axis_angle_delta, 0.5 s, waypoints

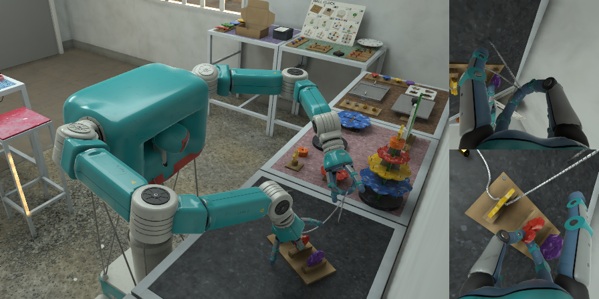R 572 -11 52, 22 40 -89, 88 -48 1, 0, tips 0 -6 122, 85 0 117, 0 8 123, -83 0 119. L 644 143 156, 59 -49 -65, 65 76 1, 0, tips 0 4 112, 75 0 122, 0 -5 113, -75 0 122. Base. Camera 796 -757 817, -45 72 -53, 84 55 3

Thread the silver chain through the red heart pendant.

right position: 0.1 0.0 2.1; gripper: 0.0; thumb: 0.0 1.4 -0.9; index: -1.0 0.0 0.4; middle: 0.0 -2.2 -1.6; ring: -0.2 0.0 -0.1
left position: -0.4 -0.2 0.5; rotation: 0.33 0.19 -0.92 3.6; gripper: 0.0; thumb: 0.0 -0.7 -0.6; index: 0.0 0.0 0.0; middle: 0.0 1.2 -0.9; ring: -0.1 0.0 0.0
base: 0.0 0.0 0.0
